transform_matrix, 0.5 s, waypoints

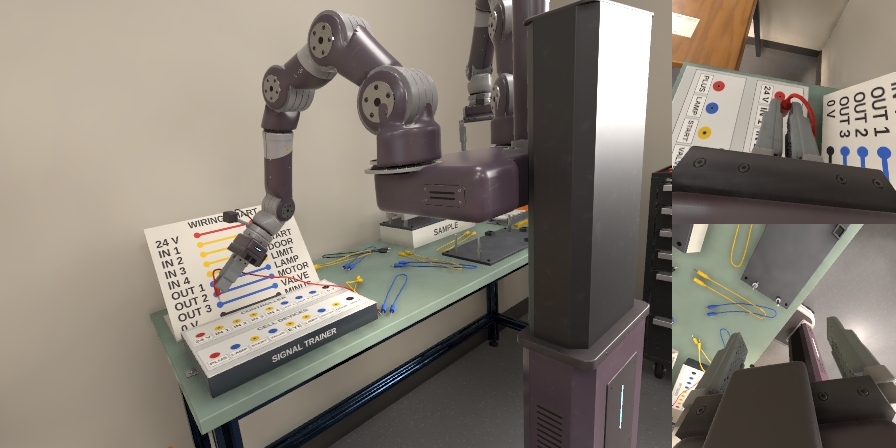R 301 -401 1182, 0 0 -100, -71 -71 0, 94. L 412 435 962, 0 76 -66, 100 0 0, 11. Base. Camera -383 631 1240, 81 -54 -22, -57 -81 -12
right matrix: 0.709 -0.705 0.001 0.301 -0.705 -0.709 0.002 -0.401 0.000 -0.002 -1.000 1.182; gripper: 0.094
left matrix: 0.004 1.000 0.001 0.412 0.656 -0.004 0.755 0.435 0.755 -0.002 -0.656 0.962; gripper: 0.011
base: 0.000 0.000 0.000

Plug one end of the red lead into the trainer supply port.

right matrix: 0.709 -0.705 0.001 0.301 -0.705 -0.709 0.002 -0.400 -0.001 -0.002 -1.000 1.182
left matrix: 0.000 1.000 0.003 0.410 0.650 -0.002 0.760 0.487 0.760 0.002 -0.650 0.920; gripper: 0.000
